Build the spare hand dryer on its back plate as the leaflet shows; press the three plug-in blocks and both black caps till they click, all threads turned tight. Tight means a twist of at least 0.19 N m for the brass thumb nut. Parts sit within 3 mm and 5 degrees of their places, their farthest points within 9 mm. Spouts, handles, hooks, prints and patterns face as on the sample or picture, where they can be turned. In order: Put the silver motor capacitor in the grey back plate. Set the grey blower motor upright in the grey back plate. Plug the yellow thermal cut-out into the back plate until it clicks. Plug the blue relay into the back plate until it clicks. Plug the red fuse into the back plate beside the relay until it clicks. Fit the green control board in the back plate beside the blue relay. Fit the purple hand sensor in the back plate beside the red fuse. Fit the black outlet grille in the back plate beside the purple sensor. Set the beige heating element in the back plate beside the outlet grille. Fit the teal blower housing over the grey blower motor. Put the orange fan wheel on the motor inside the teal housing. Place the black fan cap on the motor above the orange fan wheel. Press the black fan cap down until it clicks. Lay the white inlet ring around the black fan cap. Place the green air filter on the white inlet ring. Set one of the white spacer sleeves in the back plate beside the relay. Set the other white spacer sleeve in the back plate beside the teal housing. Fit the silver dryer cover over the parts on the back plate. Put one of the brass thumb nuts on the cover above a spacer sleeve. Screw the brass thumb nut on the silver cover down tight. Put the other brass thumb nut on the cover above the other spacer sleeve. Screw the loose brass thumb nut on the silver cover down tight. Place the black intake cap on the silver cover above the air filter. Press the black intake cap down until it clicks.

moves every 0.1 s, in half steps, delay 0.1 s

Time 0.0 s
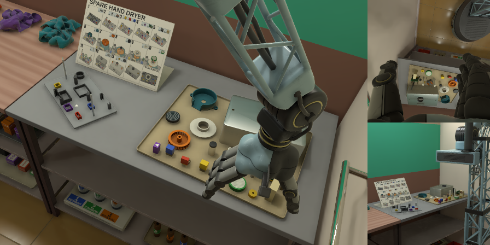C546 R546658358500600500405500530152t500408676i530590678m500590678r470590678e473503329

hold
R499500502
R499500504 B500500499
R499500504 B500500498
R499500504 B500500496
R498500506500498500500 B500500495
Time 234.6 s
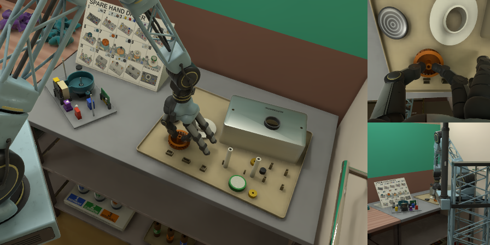C546 R514731462504600498588495454013t500481676i530615665m500517677r470616664e453565435

Ri500492505r500492505
Ri500492505r500492505
R500496500i500492505r500492505
R500482500i500492505r500492505
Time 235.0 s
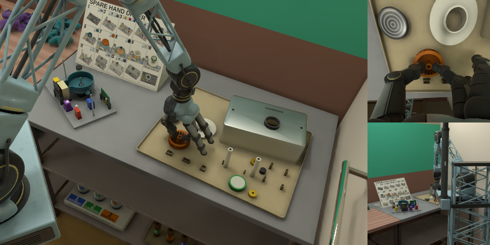C546 R514731462504600498588495454013t500481676i530606671m500517677r470607670e453565435

R500464500i500493504r500493504
R498448499
R496438501500498500500
R489420507500494500500
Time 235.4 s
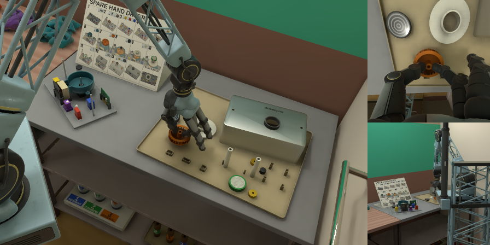C546 R513723462504600498588495454013t500481676i530599675m500517677r470599675e450562433

R476410514499490502500i500499500r500498501
R451424529499480502500
R431454543499470502500
R418480551499464502500i500497501
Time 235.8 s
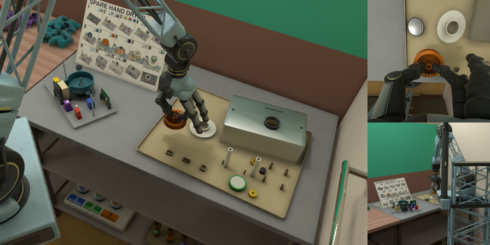C546 R506707466504600499593496463013t500481675i530597675m500517677r470598675e440553425

R414494554499462502500
R412500553500462500500
R412502553500462500500
R412500553499462502500
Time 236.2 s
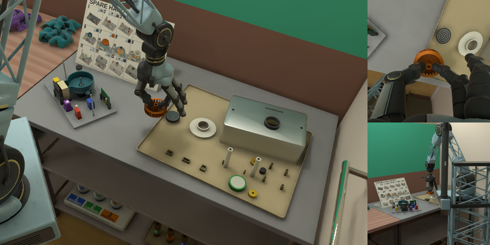C546 R489706477504600499599496489013t500481675i530595676m500517677r470597676e432550424

R412500553501462503500
R415500552501462503500
R412500553501462503500
R412498553500462500500
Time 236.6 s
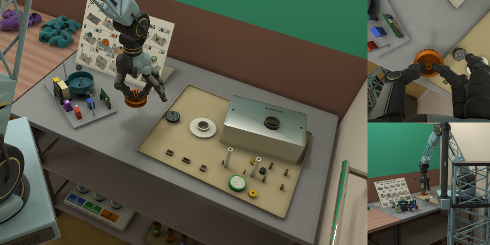C546 R471706487504600500599496516013t500481675i530595676m500517677r470597676e426549425

R413500551500462500500
R412500553502462501500
R415500552502462501500
R415498552502462501500
